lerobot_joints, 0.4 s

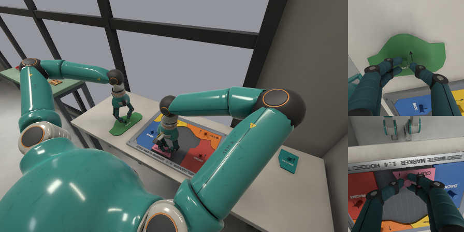R joints 145 56 -102 127 115 -62 3, 353 -38 47, -3 9 -100, 4 100 9, 3, tips 0 -11 145, 12 11 146, -12 8 146. L joints 138 90 -108 123 -72 78 36, 418 270 39, -4 1 -100, 94 -33 -4, 16, tips 0 17 146, 12 -16 147, -12 -16 147. Torso joints 389. Base. Camera 12 -284 597, 64 39 -66, 50 -86 -2
{"right_j1.pos": 144.8, "right_j2.pos": 55.7, "right_j3.pos": -101.8, "right_j4.pos": 126.6, "right_j5.pos": 114.6, "right_j6.pos": -61.8, "right_j7.pos": 3.1, "right_grip.pos": 3, "right_thumb_x.pos": 0.0, "right_thumb_y.pos": -11.1, "right_thumb_z.pos": 144.7, "right_index_x.pos": 11.5, "right_index_y.pos": 10.5, "right_index_z.pos": 146.4, "right_middle_x.pos": -11.5, "right_middle_y.pos": 8.4, "right_middle_z.pos": 145.8, "left_j1.pos": 138.0, "left_j2.pos": 89.5, "left_j3.pos": -108.4, "left_j4.pos": 122.9, "left_j5.pos": -72.0, "left_j6.pos": 78.2, "left_j7.pos": 36.2, "left_grip.pos": 12, "left_thumb_x.pos": 0.0, "left_thumb_y.pos": 16.5, "left_thumb_z.pos": 145.8, "left_index_x.pos": 11.5, "left_index_y.pos": -15.9, "left_index_z.pos": 147.1, "left_middle_x.pos": -11.5, "left_middle_y.pos": -16.4, "left_middle_z.pos": 147.0, "t1.pos": 389.1, "forward.pos": 0.0, "left.pos": 0.0, "turn_left.pos": 0.0}

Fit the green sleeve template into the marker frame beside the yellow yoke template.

{"right_j1.pos": 143.7, "right_j2.pos": 55.4, "right_j3.pos": -102.3, "right_j4.pos": 127.0, "right_j5.pos": 113.4, "right_j6.pos": -60.9, "right_j7.pos": 3.4, "right_grip.pos": 0, "right_thumb_x.pos": 0.0, "right_thumb_y.pos": -6.7, "right_thumb_z.pos": 142.9, "right_index_x.pos": 11.5, "right_index_y.pos": 5.6, "right_index_z.pos": 144.4, "right_middle_x.pos": -11.5, "right_middle_y.pos": 5.8, "right_middle_z.pos": 144.9, "left_j1.pos": 136.4, "left_j2.pos": 89.3, "left_j3.pos": -108.8, "left_j4.pos": 123.4, "left_j5.pos": -73.2, "left_j6.pos": 76.6, "left_j7.pos": 36.3, "left_grip.pos": 5, "left_thumb_x.pos": 0.0, "left_thumb_y.pos": 10.7, "left_thumb_z.pos": 143.8, "left_index_x.pos": 11.5, "left_index_y.pos": -10.9, "left_index_z.pos": 145.5, "left_middle_x.pos": -11.5, "left_middle_y.pos": -11.1, "left_middle_z.pos": 145.4, "t1.pos": 389.0, "forward.pos": 0.0, "left.pos": 0.0, "turn_left.pos": 0.0}
